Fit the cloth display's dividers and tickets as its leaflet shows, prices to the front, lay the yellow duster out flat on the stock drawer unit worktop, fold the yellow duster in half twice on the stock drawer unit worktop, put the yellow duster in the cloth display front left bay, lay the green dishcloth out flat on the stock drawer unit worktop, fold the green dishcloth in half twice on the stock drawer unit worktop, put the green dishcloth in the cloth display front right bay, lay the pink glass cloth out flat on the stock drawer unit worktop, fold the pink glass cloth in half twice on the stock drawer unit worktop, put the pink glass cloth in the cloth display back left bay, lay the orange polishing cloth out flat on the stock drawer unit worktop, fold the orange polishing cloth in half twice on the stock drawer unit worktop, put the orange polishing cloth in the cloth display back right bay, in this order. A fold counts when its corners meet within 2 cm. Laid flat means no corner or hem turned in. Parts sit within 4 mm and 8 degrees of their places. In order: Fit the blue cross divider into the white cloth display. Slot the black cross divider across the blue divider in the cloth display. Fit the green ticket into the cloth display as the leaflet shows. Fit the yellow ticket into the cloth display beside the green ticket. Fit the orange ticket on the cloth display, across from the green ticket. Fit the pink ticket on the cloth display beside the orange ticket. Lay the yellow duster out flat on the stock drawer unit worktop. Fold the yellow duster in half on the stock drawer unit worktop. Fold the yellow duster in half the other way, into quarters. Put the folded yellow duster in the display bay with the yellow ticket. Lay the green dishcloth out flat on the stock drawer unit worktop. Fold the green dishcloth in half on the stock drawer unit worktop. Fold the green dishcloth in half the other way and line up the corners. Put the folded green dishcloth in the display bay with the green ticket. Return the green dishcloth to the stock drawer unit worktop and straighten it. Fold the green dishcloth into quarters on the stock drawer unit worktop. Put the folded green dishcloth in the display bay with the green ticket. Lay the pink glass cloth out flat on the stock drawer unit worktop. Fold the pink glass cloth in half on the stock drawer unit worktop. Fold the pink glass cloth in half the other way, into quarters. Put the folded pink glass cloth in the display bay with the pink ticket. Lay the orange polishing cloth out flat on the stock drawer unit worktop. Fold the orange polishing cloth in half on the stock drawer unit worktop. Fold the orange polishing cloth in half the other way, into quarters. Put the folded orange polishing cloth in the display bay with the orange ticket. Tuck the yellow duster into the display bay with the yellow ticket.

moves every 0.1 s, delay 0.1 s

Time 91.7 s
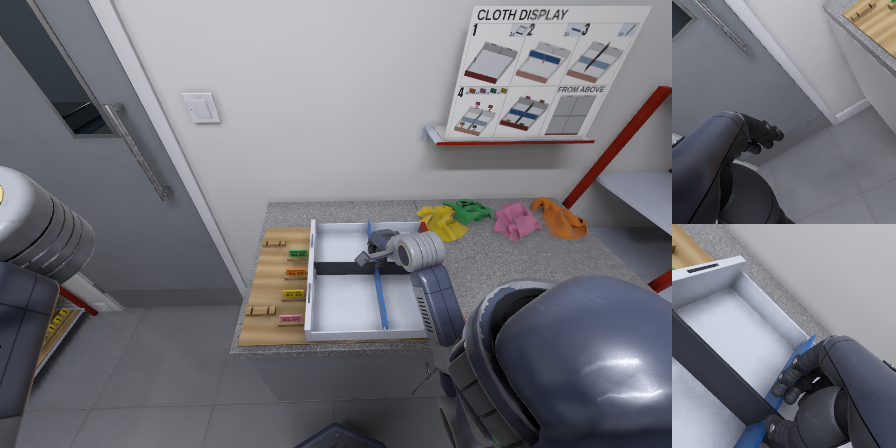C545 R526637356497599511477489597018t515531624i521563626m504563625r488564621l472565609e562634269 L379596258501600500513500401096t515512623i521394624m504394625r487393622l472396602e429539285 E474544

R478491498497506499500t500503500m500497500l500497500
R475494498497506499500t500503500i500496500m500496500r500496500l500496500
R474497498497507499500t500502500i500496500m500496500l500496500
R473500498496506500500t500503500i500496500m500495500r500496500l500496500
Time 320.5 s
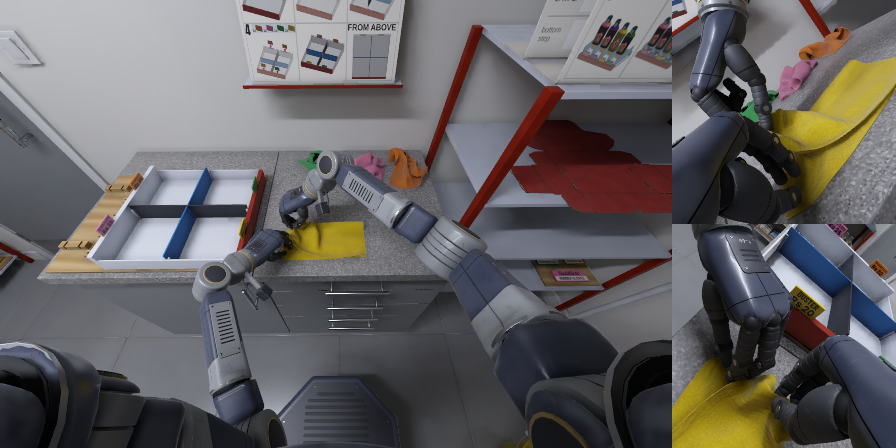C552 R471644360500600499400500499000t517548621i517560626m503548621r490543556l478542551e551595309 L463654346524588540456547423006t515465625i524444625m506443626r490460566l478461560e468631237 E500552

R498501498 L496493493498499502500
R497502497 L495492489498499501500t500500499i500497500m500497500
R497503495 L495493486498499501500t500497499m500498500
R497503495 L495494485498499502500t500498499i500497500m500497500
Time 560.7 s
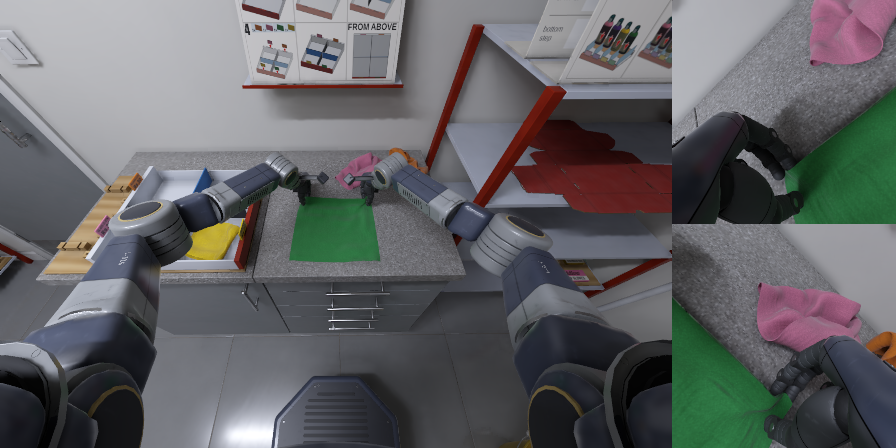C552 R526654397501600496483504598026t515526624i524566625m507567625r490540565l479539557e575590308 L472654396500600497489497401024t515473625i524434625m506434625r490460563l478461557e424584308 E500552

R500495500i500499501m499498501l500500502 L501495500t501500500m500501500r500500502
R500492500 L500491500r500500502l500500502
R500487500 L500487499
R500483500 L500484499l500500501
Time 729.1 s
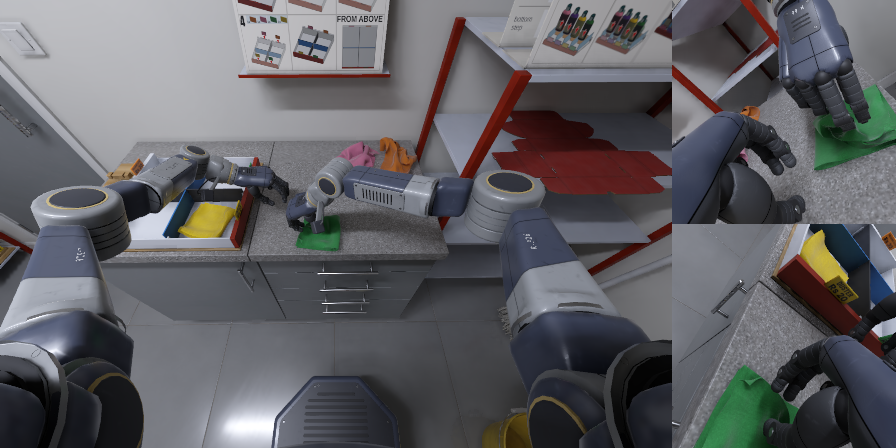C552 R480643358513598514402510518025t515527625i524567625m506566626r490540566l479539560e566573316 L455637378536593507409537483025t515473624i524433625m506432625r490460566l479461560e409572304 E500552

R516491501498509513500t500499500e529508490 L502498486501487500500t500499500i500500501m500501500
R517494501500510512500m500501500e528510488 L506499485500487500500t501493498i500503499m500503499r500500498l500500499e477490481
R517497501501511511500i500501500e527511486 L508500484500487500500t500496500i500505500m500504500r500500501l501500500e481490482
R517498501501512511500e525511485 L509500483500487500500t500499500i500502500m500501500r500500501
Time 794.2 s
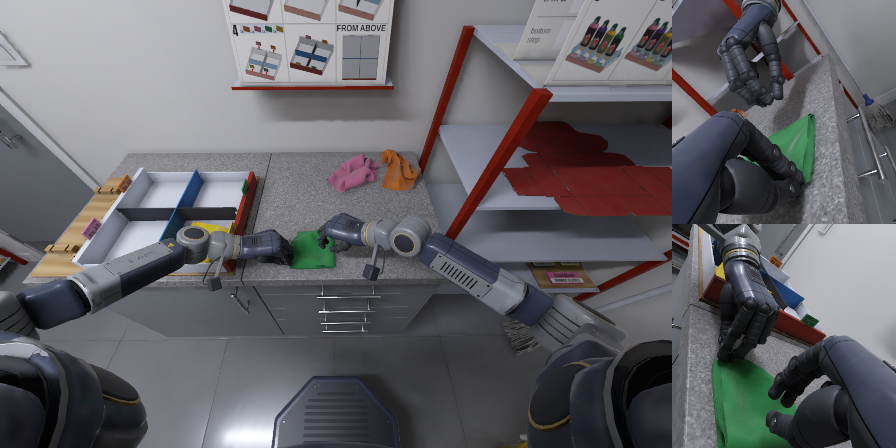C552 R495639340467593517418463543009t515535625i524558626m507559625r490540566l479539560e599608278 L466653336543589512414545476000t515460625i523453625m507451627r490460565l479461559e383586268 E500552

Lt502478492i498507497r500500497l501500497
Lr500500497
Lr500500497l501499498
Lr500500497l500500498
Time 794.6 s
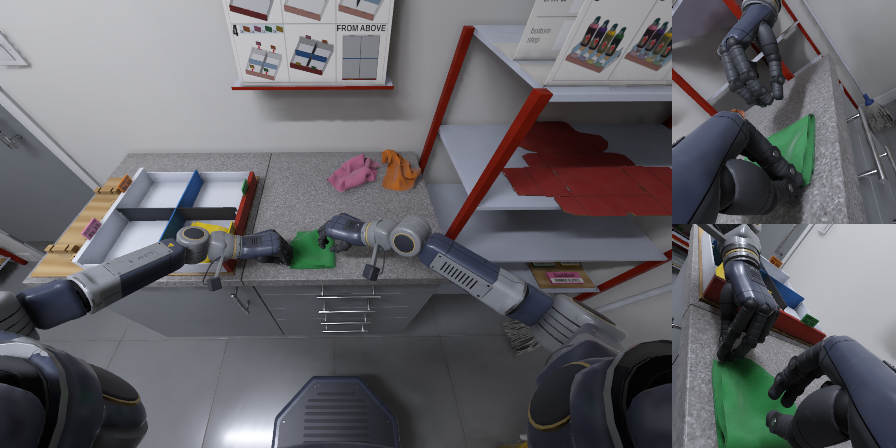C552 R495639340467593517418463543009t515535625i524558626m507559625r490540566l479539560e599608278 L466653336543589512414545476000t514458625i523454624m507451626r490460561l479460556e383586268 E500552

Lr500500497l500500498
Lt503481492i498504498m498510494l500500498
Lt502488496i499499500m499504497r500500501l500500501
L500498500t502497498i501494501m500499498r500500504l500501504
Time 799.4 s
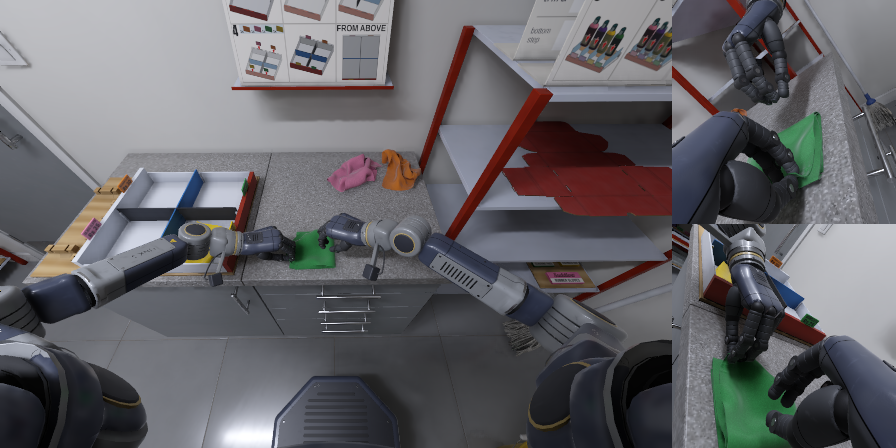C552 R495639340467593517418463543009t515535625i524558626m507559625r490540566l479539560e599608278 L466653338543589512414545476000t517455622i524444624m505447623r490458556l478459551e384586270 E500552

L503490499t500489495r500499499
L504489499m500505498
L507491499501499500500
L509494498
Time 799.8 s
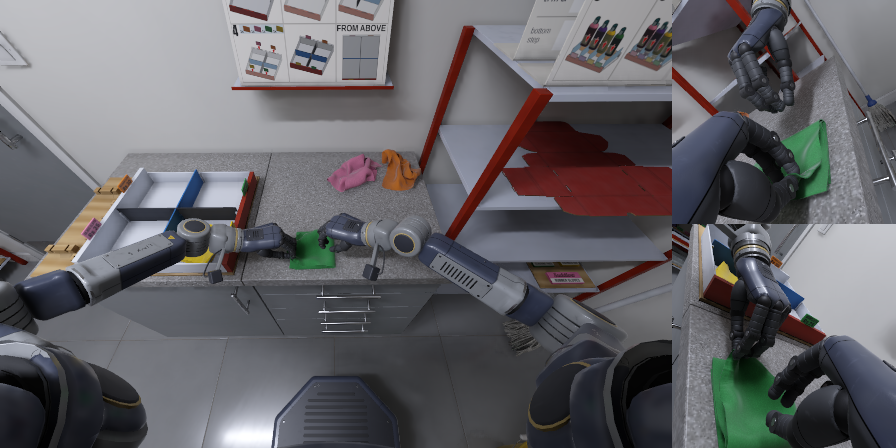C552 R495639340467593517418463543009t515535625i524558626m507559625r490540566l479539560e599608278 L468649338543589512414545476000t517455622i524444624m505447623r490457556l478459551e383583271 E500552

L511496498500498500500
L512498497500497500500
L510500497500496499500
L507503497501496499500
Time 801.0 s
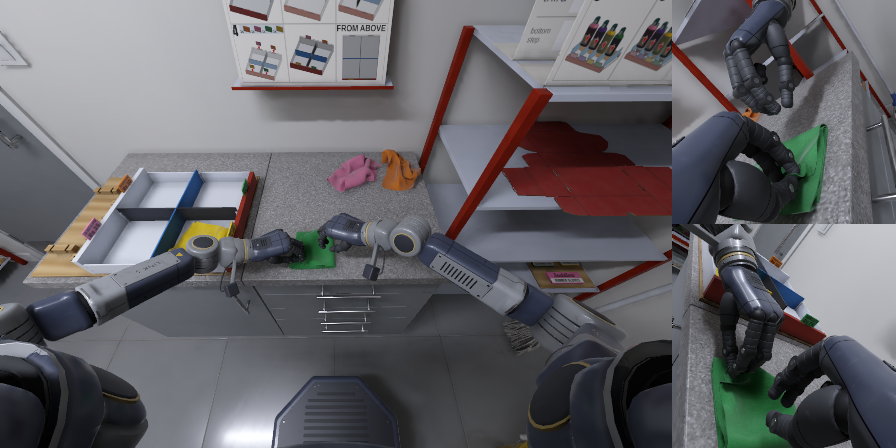C552 R495639340467593517418463543009t515535625i524558626m507559625r490540566l479539560e599608278 L473652337546587519420549467000t517455622i524444624m505447623r490457556l478459551e384590266 E500552

R497502498502495503500t500502500i500499500 L499499498499500503500
R496503497502493505500t500501500 L499499497498501505500
R495504497502492506500m500499500 L499499497498501506500
R495504497503492507500t500501500i500499500 L499499497498501507500
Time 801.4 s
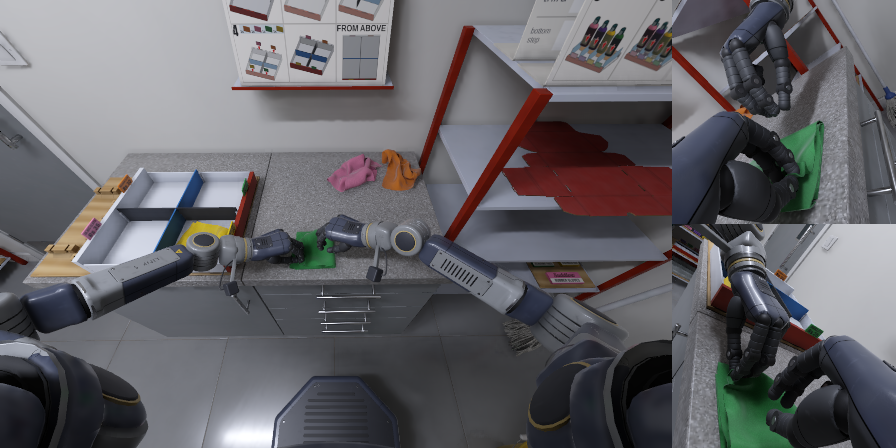C552 R493641339459590516417456534007t515536625i524558626m506558625r490540566l479539560e599608278 L472652337540590516416543466000t517455621i524444624m505447623r490457556l478459551e383584269 E500552

R494504496503491507500 L499499497497501507500
R494507496502491505500 L499500497497501506500
R493509497502492505500 L499502497498501506500
R493510498501493505500 L499502497498501506500
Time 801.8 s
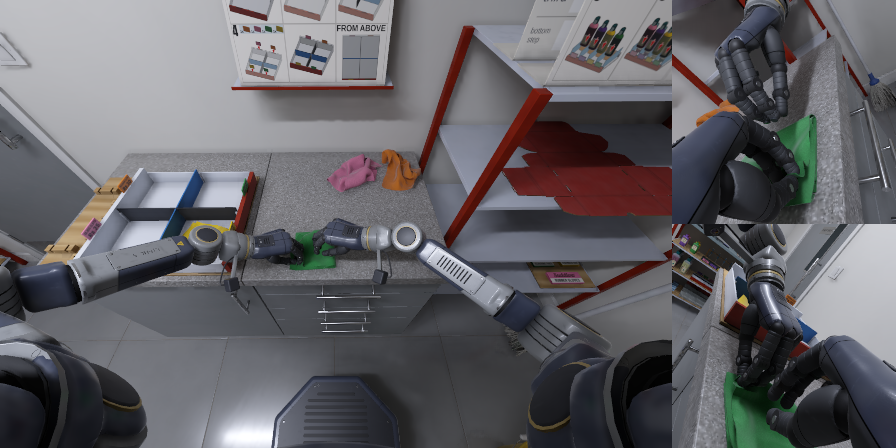C552 R490644338449585513418448522005t515537625i524557626m506557625r490540566l479539560e594614275 L471653335531594512412533466000t517455621i524444624m505447623r490457556l478459551e383576276 E500552

R494509497501493505500 L500502497498501506500
R495508497501494504500 L500502498498501505500
R497505498501496503500e494503502 L500501498499500504500
R499502498 L500500499
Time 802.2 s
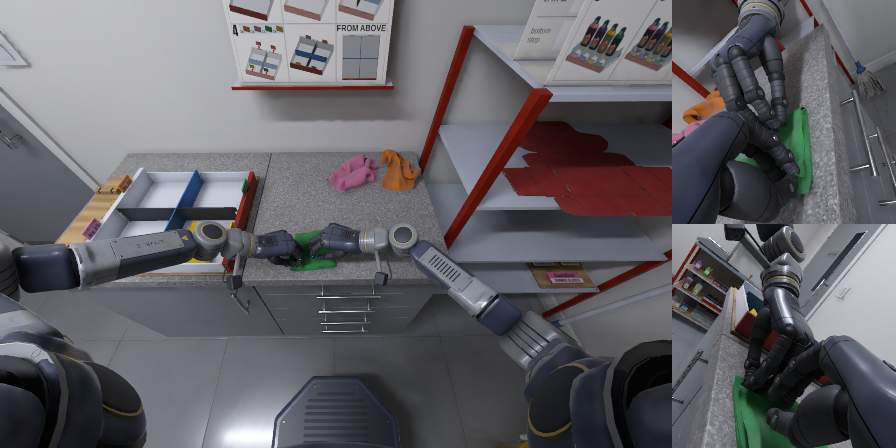C552 R487647337444582509419443515005t515537625i524557626m506557625r490540566l479539560e589618274 L470654335524597509409526466000t517455621i524444624m505447623r490457556l478459551e385571280 E500552

hold
hold
hold
L500502499
L500505499
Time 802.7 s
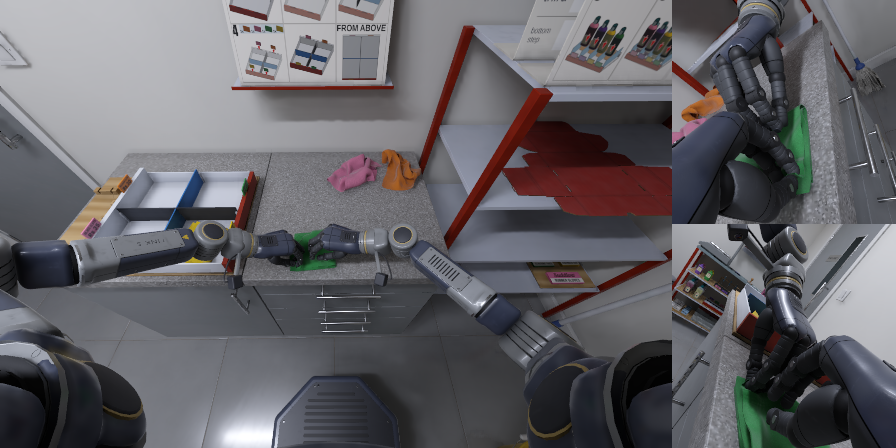C552 R487647337443582509420442514005t515537625i524557626m506557625r490540566l479539560e589618274 L470654335523597509409525466000t517455621i524444624m505447623r490457556l478459551e385570281 E500552

L500506499
L500506499
L501504499
R500500500 L501502499
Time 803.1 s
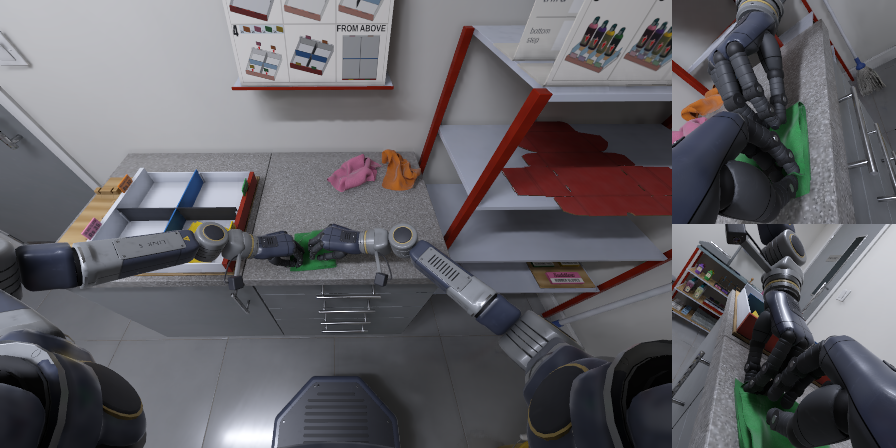C552 R487647337443582509419442514005t515537625i524557626m506557625r490540566l479539560e589618274 L470655335524597509409525466000t517455621i524444624m505448623r490457556l478459551e385571281 E500552

hold
hold
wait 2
R500503499
R500506498
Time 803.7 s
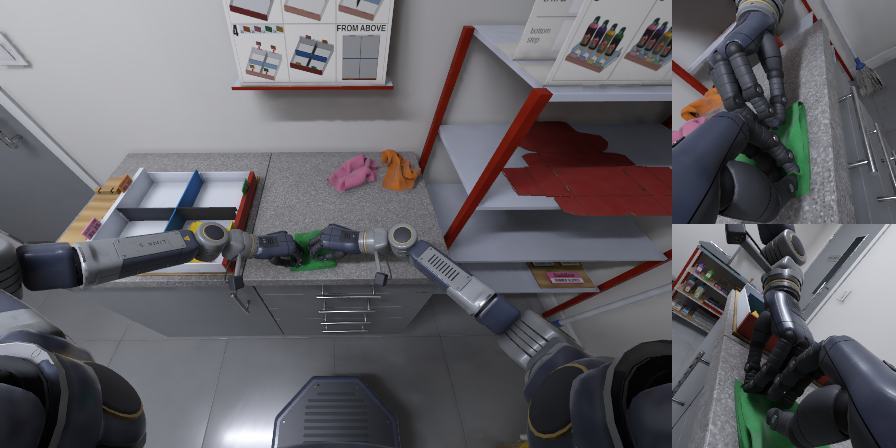C552 R487648337443582509419442514005t515537625i524557626m506557625r490540566l479539560e589618274 L470655335524597509409525466000t517454621i524444624m505449622r490457556l478459551e385571281 E500552

R500508498
R500508498 L501503498
hold
hold
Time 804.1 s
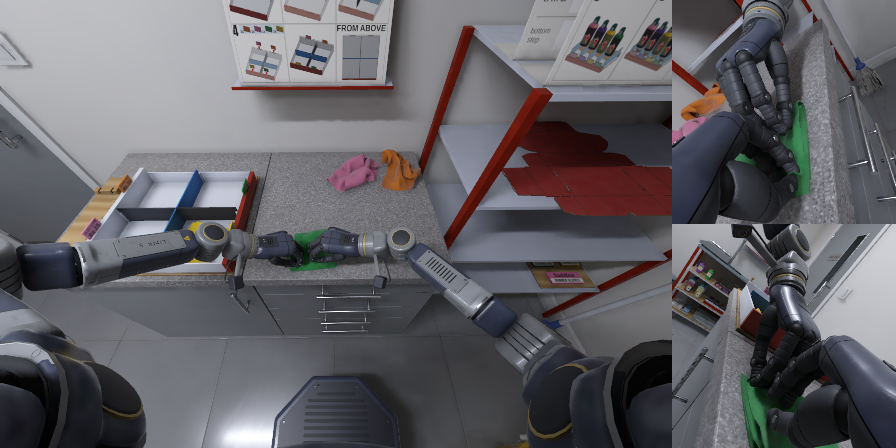C552 R487651337443582509420442514005t515537625i524557626m506557625r490540566l479539560e588619273 L470655335524597509409525466000t517454621i524444624m505449622r490457556l478459551e385571281 E500552

hold
R500501499
R500503499
R500504499
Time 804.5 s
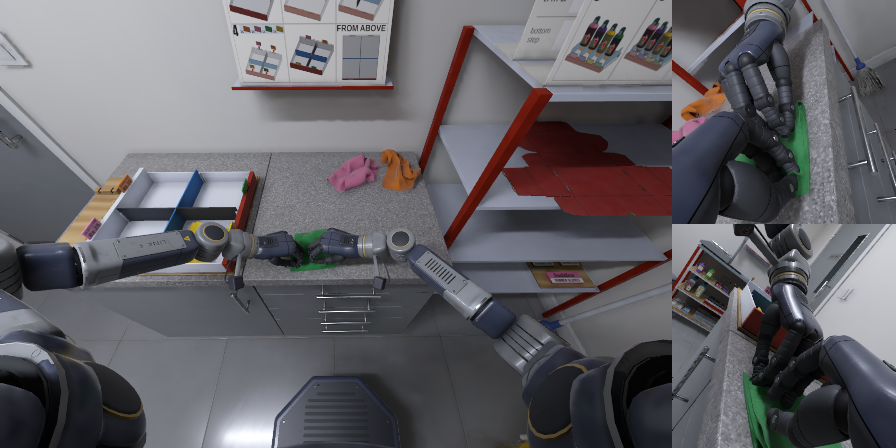C552 R487651337443582509419442514005t515537625i524557626m506557625r490540566l479539560e587619273 L470655335524597509409525466000t517454621i524444624m505449622r490457556l478459551e385571281 E500552

hold
R502502500
R505502500
R507501500
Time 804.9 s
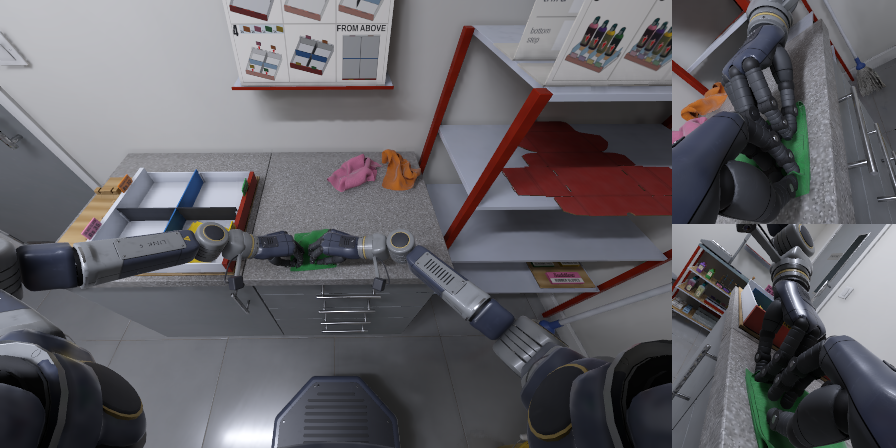C552 R488653337443582509420442514004t516538624i524557626m506557625r490540566l479539560e587620272 L470655335524597509409525466000t517454621i524444624m505449622r490457556l478459551e385571281 E500552

R508501500t499499500
R508501500t499498500
R508501500
R507500500t499496501
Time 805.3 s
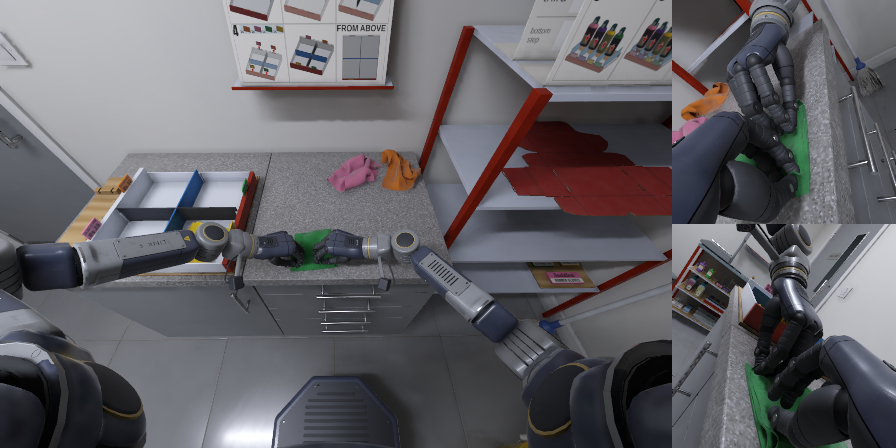C552 R491653337443582509420442514003t515539624i524557626m506557625r490540566l479539560e588620271 L470655335524597509409525466000t517454621i524444624m505449622r490457556l478459551e385571281 E500552

R507500500
R508501500t499495501
R508501500t499495501
R507500500
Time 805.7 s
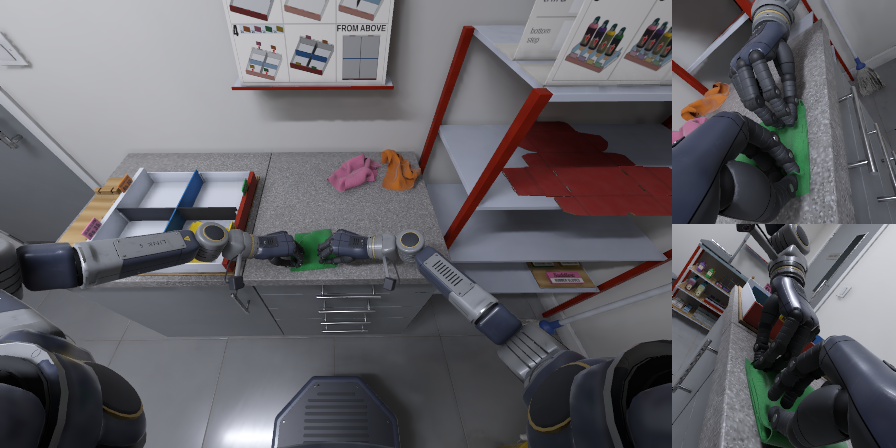C552 R494653337443582509420442514003t515540623i524557626m506557625r490540566l479539560e588620270 L470655335524597509409525466000t517454621i524444624m505449622r490457556l478459551e385571281 E500552

R508500500t499493502
R508501500
R508501500t499493502
R508500500t499492502
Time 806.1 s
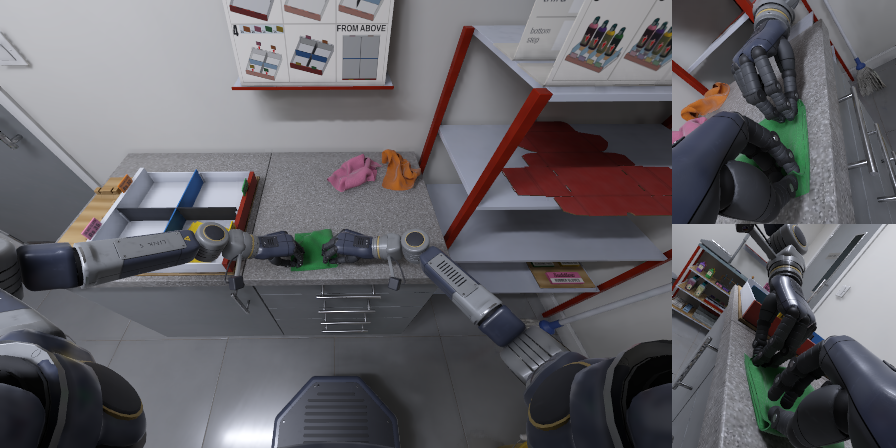C552 R496653337443582509420442514003t515539624i524557626m506557625r490540566l479539560e589620269 L470655335524597509409525466000t517454621i524444624m505449622r490457556l478459551e385571281 E500552

R507500500t498491502
R506501500
Rt498491502
hold
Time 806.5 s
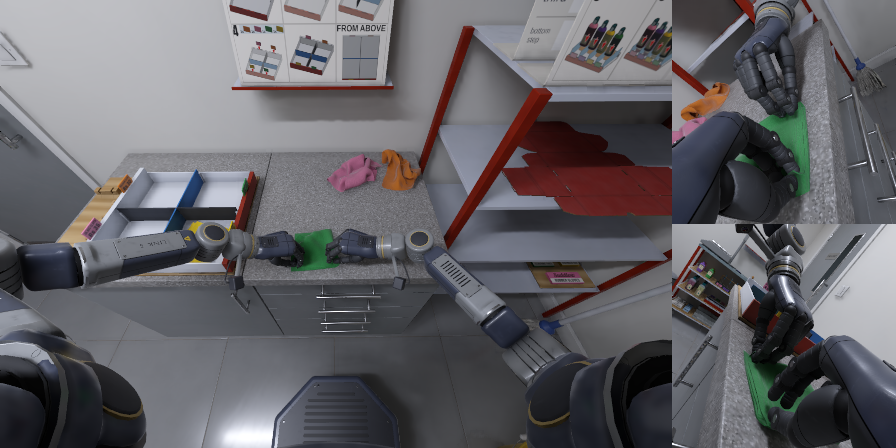C552 R499653338443582509420442514004t515539624i524557626m506557625r490540566l479539560e590620268 L470655335524597509410525466000t517454621i524444624m505449622r490457556l478459551e385571281 E500552

hold
R501497500500500499500t499490502
R501492499500500498500
R501488499500501498500
R500484499500502498500t500501500
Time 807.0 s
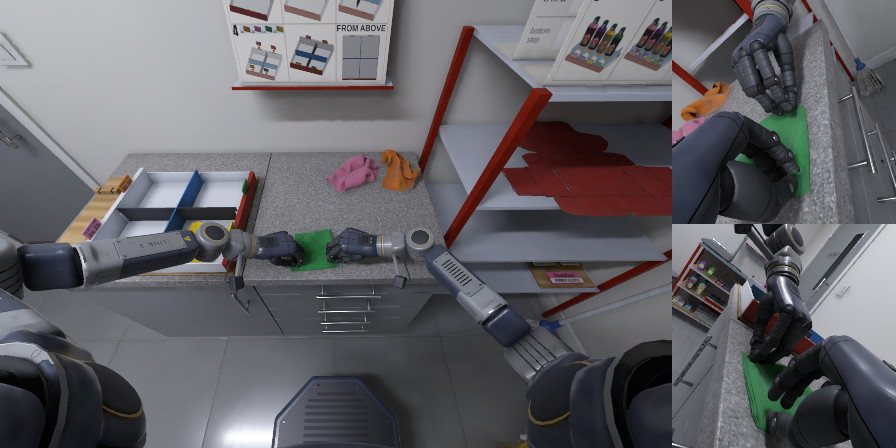C552 R499651338444583509419444514012t514530626i524557626m506557625r490540566l479539560e591619268 L470655335524597509409525466000t517454621i524444624m505449622r490457556l478459551e385571281 E500552

R499484500499503496500t501506499
R498485500499505495500i500501500e512488508
R497488501498508494500e514486509
R497490501498510493500m500501500e514484511
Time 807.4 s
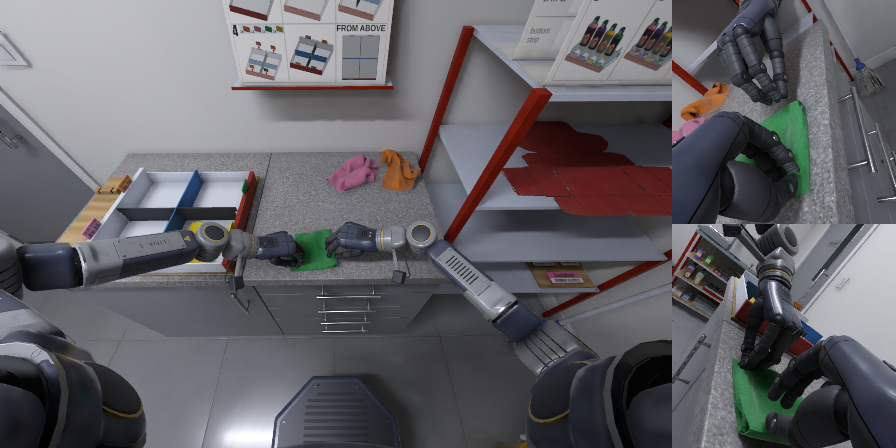C552 R499645338451586512416449520008t515535625i524557626m506557625r490540566l479539560e596614271 L470655335524597509409525466000t517454621i524444624m505450622r490457556l478459551e385571281 E500552

R496491501498511493500e513481514
R495492501498511493500
R496493500498509495500
R497495500498506497500
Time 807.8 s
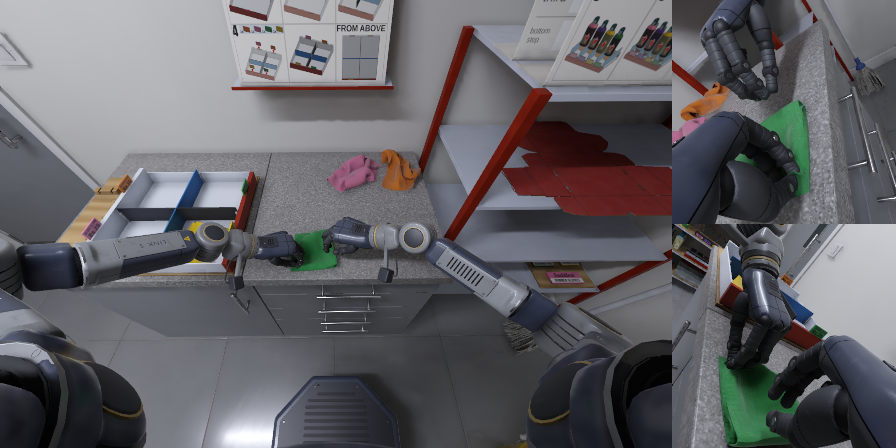C552 R497642339462591516416459535008t515535625i524558626m506558625r490540566l479539560e601607277 L470655335524597509409525466000t517454621i524444624m505450622r490457556l478459551e385571281 E500552

R499497500499503498500
hold
hold
hold
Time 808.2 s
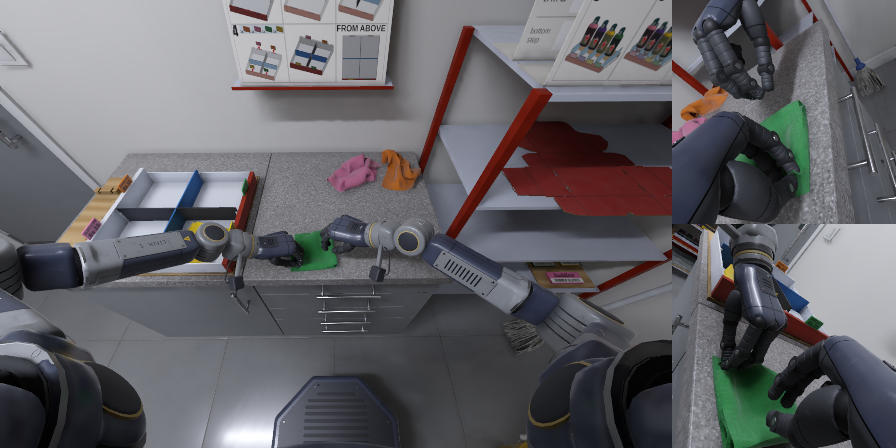C552 R497641339465592516416462539008t515535625i524558626m507558625r490540566l479539560e600606278 L470655335524597509409525466000t517454621i524444624m505450622r490457556l478459551e385571281 E500552

R501499499 L500498499501500498500
R502498499 L501493500502499495500
R503497499501501501500 L502488501503499492500
R504497499 L502483501503498490500i498507498
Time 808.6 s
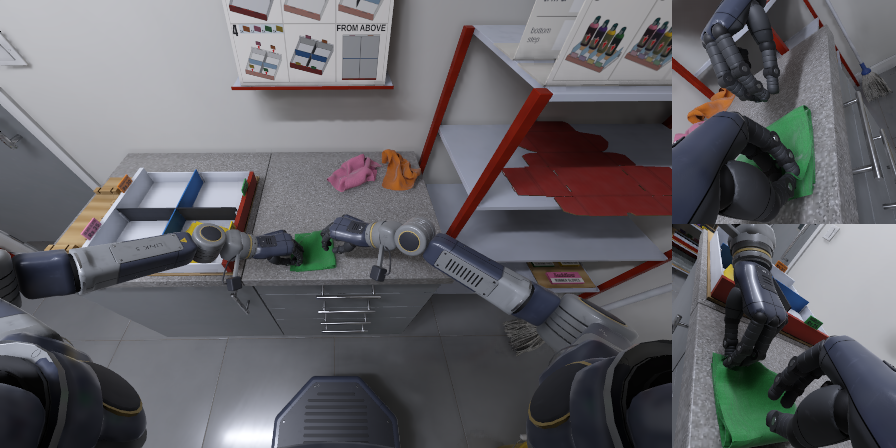C552 R498640339465592517417461539008t515535625i524558626m507558625r490540566l479539560e601606277 L471652335530595512412532466000t516453621i524444624m505451621r490457556l478459551e383575276 E500552

R505498498 L503482502504497488500
R506498499 L504484503506497487500
R507498499e505495500 L504486505506497487500
R507498500 L504487505506497487500
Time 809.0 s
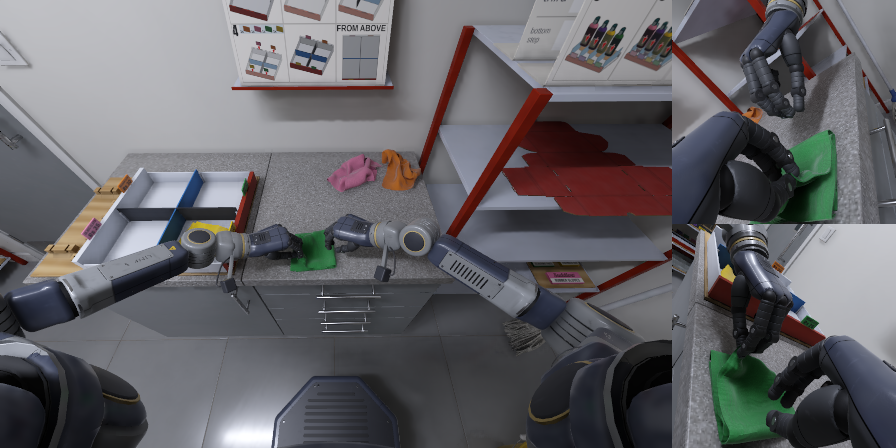C552 R500639339465592517417461539008t515535625i524558626m507558625r490540566l479539560e603606276 L473645338546586521421551465000t516453621i523444624m505451621r490457556l478459551e382586265 E500552

R506498500 L505487505506497486500
R506498499 L506487504506497486500
R506498498 L506489505507496487500
R506499498 L507492505507496487500
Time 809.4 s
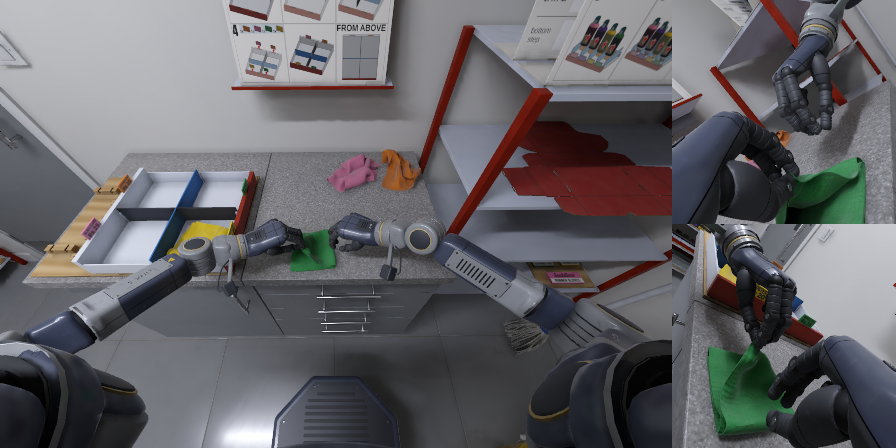C552 R503639339464592517417461540008t515535625i524558626m507558625r490540566l479539560e604605275 L476639341561572531435569468000t516453621i523444624m505451621r490457556l478459551e387600256 E500552

R506499499 L508493505507496487500
R505499499 L508494506507496487500
R505499499 L508494507507496487500
R505499499 L507494506507496488500
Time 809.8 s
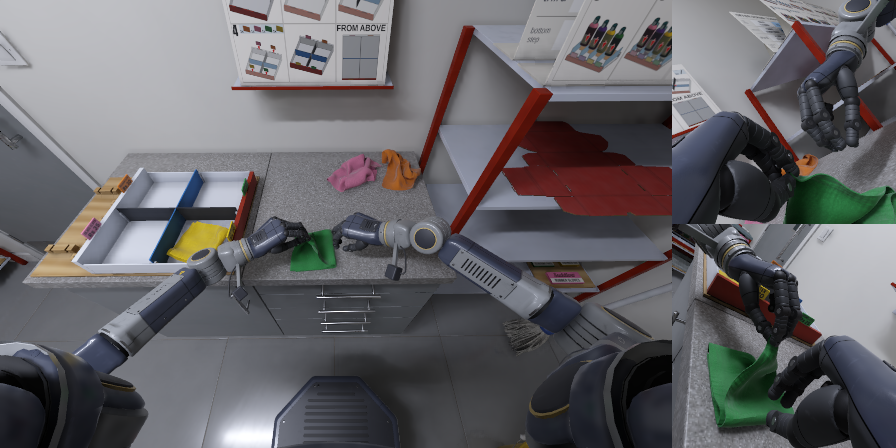C552 R505638340465592517417461540008t515535625i524558626m507558625r490540566l479539560e605604273 L479636344572555542452583472000t516453621i523444624m505451621r490457556l478459551e397613250 E500552

R504499499 L506495504506497490500
R502499499 L504496502504498493500
R501499499 L502498501
hold
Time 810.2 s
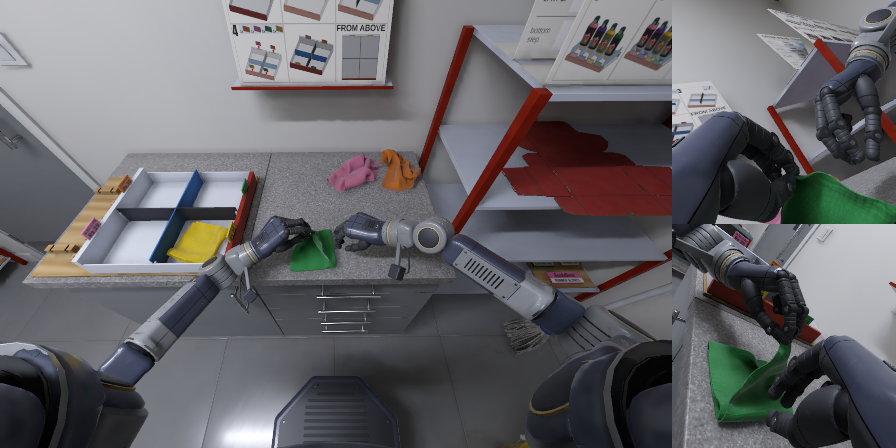C552 R506638340465592517417461539008t515535625i524558626m507558625r490540566l479539560e606604273 L481634346576544548462590477000t516453621i523444624m505451621r490457556l478459551e404619249 E500552

hold
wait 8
L500498499501500499500
L500497499501500498500
L500495499502500497500
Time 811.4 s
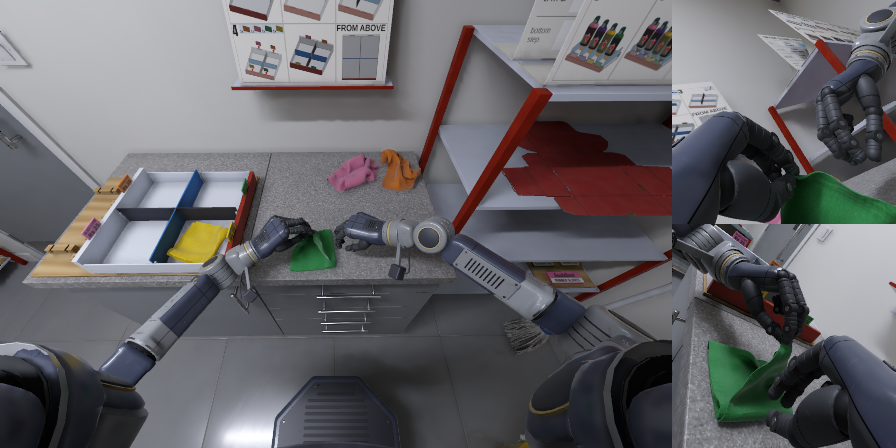C552 R506638340465592517417461540008t515535625i524558626m507558625r490540566l479539560e606604273 L481633346576544548463590477000t516453621i523444624m505451621r490457556l478459551e404619249 E500552

L500494499503500496500
L499494500503500496500
L499494500502500496500
L500495499502500497500
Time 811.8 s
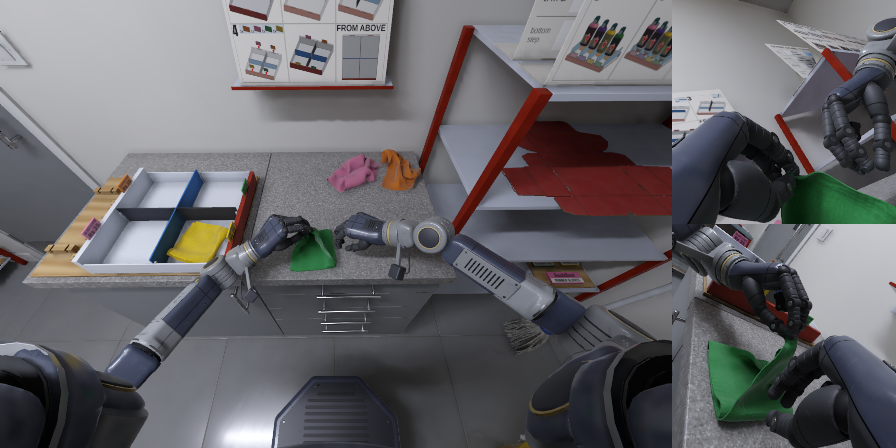C552 R506638340465592517417461540008t515535625i524558626m507558625r490540566l479539560e606604273 L481631346578538550467592480000t516453621i523444624m505451621r490457556l478459551e406621249 E500552

L500496499501500498500
hold
hold
hold
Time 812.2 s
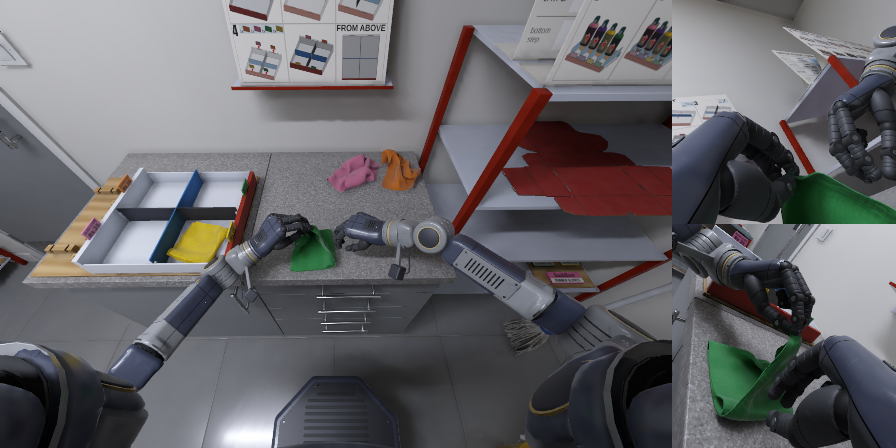C552 R506638340465592517417461540008t515535625i524558626m507558625r490540566l479539560e606604273 L481630347579535550470594481000t516453621i523444624m505451621r490457556l478459551e407621249 E500552

hold
hold
hold
L499499499
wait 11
R497501501501499501500 L501500499501499499500
R494503503501498503500 L501501499501498499500
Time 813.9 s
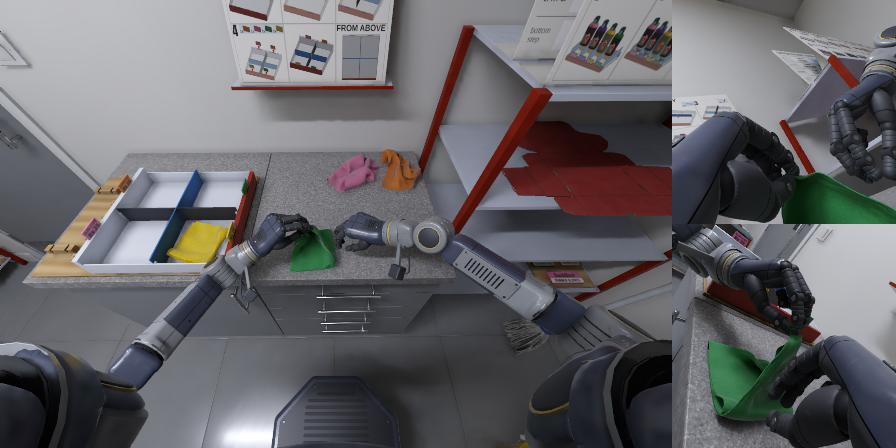C552 R506638340464592517417461539008t515535625i524558626m507558625r490540566l479539560e605605273 L481630347579535550470594481000t516453621i523444624m505451621r490457556l478459551e407621248 E500552

R490505505501496504500 L501501499501497499500
R488505507502495505500t500501500i500499500m500499500 L501501498502496498500
R487506507503495506500 L500502498502496497500
R488506507503495506500 L501502498502496498500
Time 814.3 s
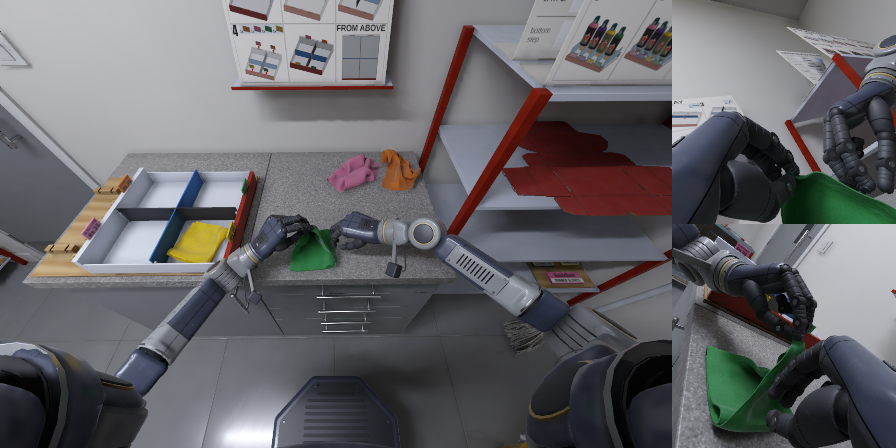C552 R501640343457589517418454533007t515536625i524557626m506558625r490540566l479539560e600610274 L481630347577531555474595482000t516453621i523444624m505451621r490457556l478459551e411624245 E500552

R488507506502495505500 L501502498502496498500
R488508506502495505500 L501502498502496498500
R488509504502496504500 L501502498501496497500
R488511502501497503500 L501501498502497497500
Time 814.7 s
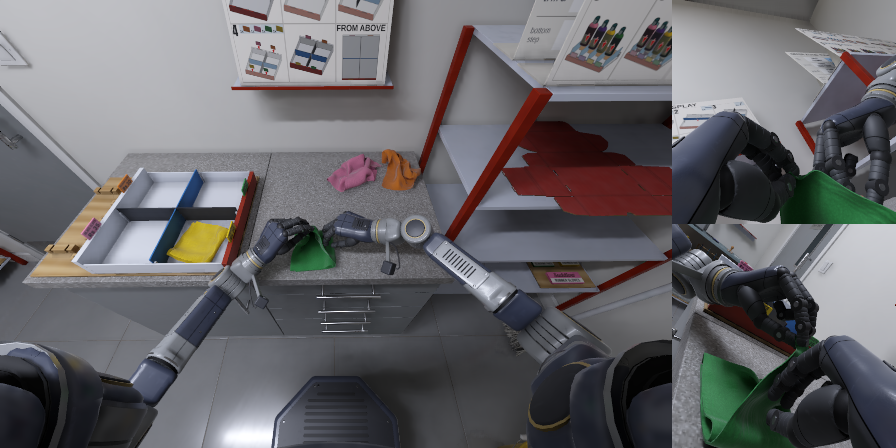C552 R495644346449585516419447525006t515536625i524557626m506557625r490540566l479539560e592615275 L481631346575527560478596483000t516453621i523444624m505451621r490457556l478459551e416626242 E500552

R489512501501498503500 L501501498503497498500
R490512501501498503500 L501501498502497498500
R492509501501498502500e491502505 L501501499501497498500
R494506500 L501501499501498498500
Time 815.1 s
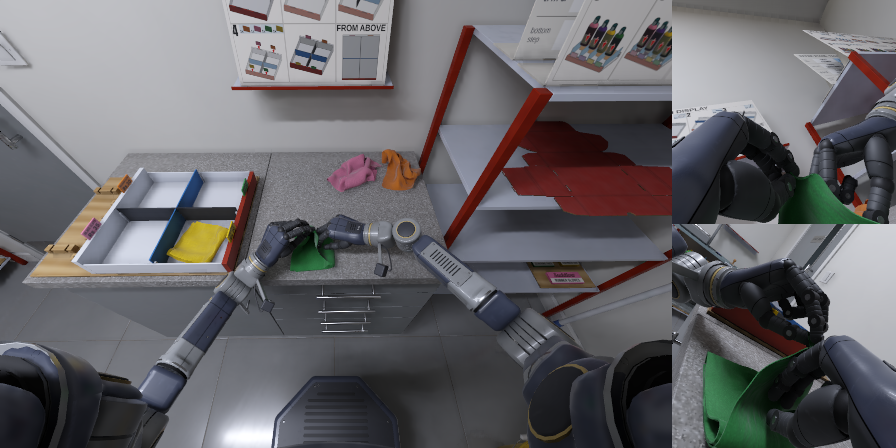C552 R490649346445582515421443522006t515536625i524557626m506557625r490540566l479539560e587618276 L482632346573523565483597485000t516452620i523444624m505451621r490457556l478459551e420628240 E500552

R497503500
hold
hold
hold
hold
